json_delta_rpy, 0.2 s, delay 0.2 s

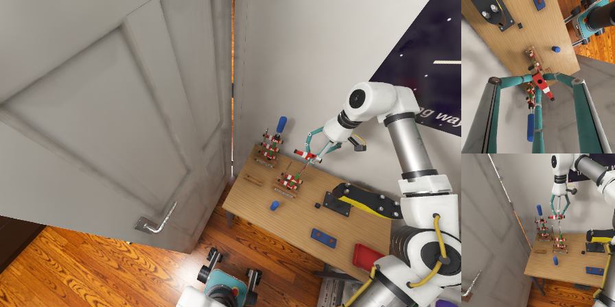R 666 -119 363, -5 11 -99, -44 89 12, 22, tips 0 -18 200, 15 8 200, -15 8 199. Base. Camera 213 21 985, 46 21 -86, 40 -91 -1

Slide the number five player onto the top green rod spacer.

{"arm": {"position": {"x": 0.0, "y": 0.4, "z": -5.5}, "grip": 0.04}}
